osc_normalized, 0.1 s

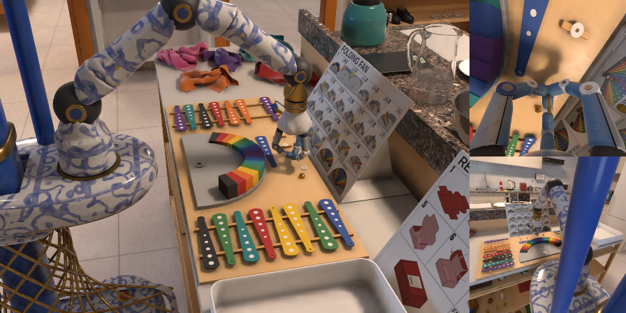R 600 -23 831, 0 0 -100, 99 -16 0, 0, tips 0 -7 132, 7 4 132, -7 4 132. Base. Camera 216 -1170 1573, 16 84 -52, 98 -20 -2

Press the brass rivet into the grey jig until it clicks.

[-0.111, 0.013, 0.096, 0.000, -0.004, 0.090, 1.00, 0.000, 0.000, 0.000, 0.000, 0.000, 0.000, 0.000, 0.000, 0.000, 0.000, 0.000, 0.000]
